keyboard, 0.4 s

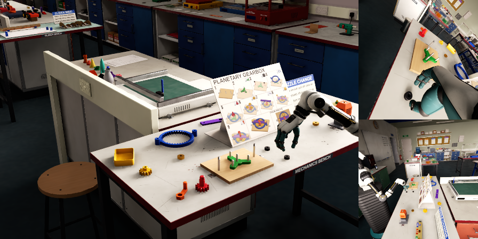R 440 827 1666, 0 100 0, -94 0 -33, 36, tips 15 21 124, 24 73 125, 6 72 125, -10 40 66, -22 39 59. Base. Camera 885, -1 38 92, 100 3 0

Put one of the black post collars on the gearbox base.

> a1 f35
